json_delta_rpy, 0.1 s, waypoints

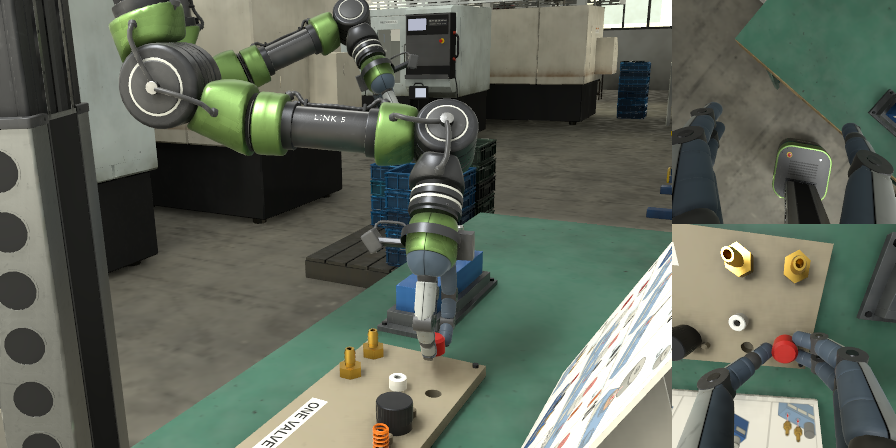R 483 -371 55, 0 0 -100, 34 94 0, 21, tips 0 -20 146, 12 18 146, -12 18 146. L 507 236 219, 37 7 -93, 8 -100 -4, 126, tips 0 75 145, 12 -74 147, -12 -74 147. Base. Camera 376 -1107 397, 0 97 -26, 100 -1 -3

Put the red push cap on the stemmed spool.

{"right": {"position": {"x": 8.4, "y": 30.0, "z": 46.3}, "rotation": {"roll": 0.0, "pitch": 0.1, "yaw": 4.0}, "grip": 0.05, "thumb": {"thumb_x": 0.0, "thumb_y": 4.4, "thumb_z": -1.6}, "index": {"index_x": 0.0, "index_y": -3.9, "index_z": -1.3}, "middle": {"middle_x": 0.0, "middle_y": -3.2, "middle_z": -1.1}}, "left": {"position": {"x": -0.2, "y": 0.2, "z": 0.0}, "rotation": {"roll": -0.2, "pitch": 0.4, "yaw": -0.4}}, "base": {"forward": 0.1, "left": 0.2, "turn_left": 0.0}}
